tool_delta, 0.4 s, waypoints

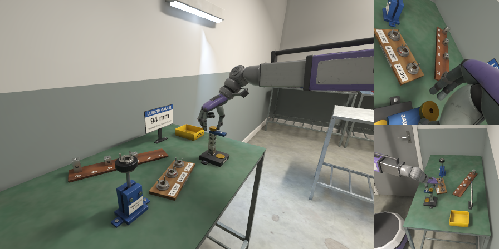R 100 255 705, 0 100 0, -99 0 -16, 40, tips 17 17 123, 24 72 123, 6 72 123, -9 31 78, -18 32 70. Base. Camera 400, 0 33 94, 100 -1 0

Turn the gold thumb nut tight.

R501497500500500500490t499505499i500496500m500496500r500500499l501500500 B500500500
